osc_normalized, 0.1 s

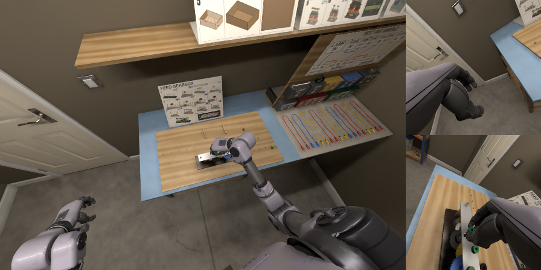R 414 -234 138, 3 1 -100, 71 71 2, 7, tips 15 36 124, 22 60 125, 5 55 125, -12 43 56, -28 40 50. L 441 390 207, 0 0 -100, -100 0 0, 44, tips 15 -18 124, 23 -76 126, 5 -76 125, -13 -76 122, -34 -77 109. Base. Head -29 62. Camera 216 -31 871, 41 -23 -88, -49 -87 0

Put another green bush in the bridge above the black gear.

[0.003, 0.001, -0.009, 0.000, 0.000, 0.000, 1.00, 0.000, 0.000, 0.000, 0.000, 0.000, 0.000, 0.000, 0.000, 0.000, 0.000, 0.000, 0.000, 0.000, 0.000, 0.000, 0.000, 0.000, 0.000, 0.000, 0.000, 0.000, 0.08, 0.000, 0.000, 0.000, 0.000, 0.000, 0.000, 0.000, 0.000, 0.000, 0.000, 0.000, 0.000, 0.000, 0.000, 0.000, 0.000, 0.000, 0.000, 0.000, 0.000]
